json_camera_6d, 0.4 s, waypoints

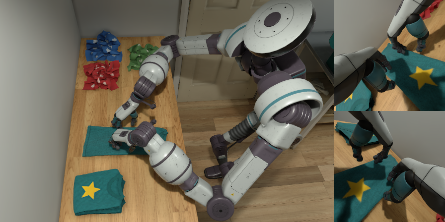R -209 74 1398, -5 61 79, -89 33 -31, 42, tips 21 27 153, 30 89 155, 6 89 155. L -206 176 1313, -6 61 79, 91 35 -20, 42, tips 22 -27 153, 30 -89 155, 6 -90 154. Base. Camera 2019, 5 -61 -79
{"right": {"position": [-0.209, 0.074, 1.398], "rotation": [0.446, 0.722, -0.529, -0.894, 0.327, -0.307], "gripper": 0.042, "thumb": [0.021, 0.027, 0.153], "index": [0.030, 0.089, 0.155], "middle": [0.006, 0.089, 0.155]}, "left": {"position": [-0.206, 0.176, 1.313], "rotation": [0.400, -0.710, 0.580, 0.915, 0.349, -0.203], "gripper": 0.042, "thumb": [0.022, -0.027, 0.153], "index": [0.030, -0.089, 0.155], "middle": [0.006, -0.090, 0.154]}, "base": [0.000, 0.000, 0.000]}

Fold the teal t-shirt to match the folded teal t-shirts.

{"right": {"position": [-0.209, 0.087, 1.410], "rotation": [0.446, 0.723, -0.528, -0.894, 0.326, -0.308], "gripper": 0.042, "thumb": [0.021, 0.027, 0.153], "index": [0.030, 0.089, 0.155], "middle": [0.006, 0.089, 0.155]}, "left": {"position": [-0.210, 0.180, 1.335], "rotation": [0.399, -0.710, 0.580, 0.915, 0.350, -0.201], "gripper": 0.042, "thumb": [0.022, -0.027, 0.153], "index": [0.030, -0.089, 0.155], "middle": [0.006, -0.090, 0.154]}, "base": [0.000, 0.000, 0.000]}
